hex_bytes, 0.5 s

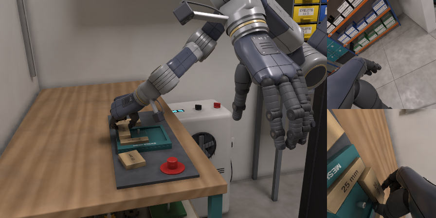R -143 373 920, -14 81 57, -98 -3 -20, 15, tips 15 27 124, 14 69 125, 7 45 62, -11 43 56, -22 42 51. L 140 184 437, 0 100 0, -33 0 94, 96, tips 15 12 123, 21 -106 124, 4 -106 125, -13 -107 122, -28 -104 102. Base. Camera 421, -1 33 95, 100 4 0

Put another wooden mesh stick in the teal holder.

8477F2841800800800FEE800800800800800800800800800800800800800800800800800800800800800000800800800800800800800800800800800800800800800800800800
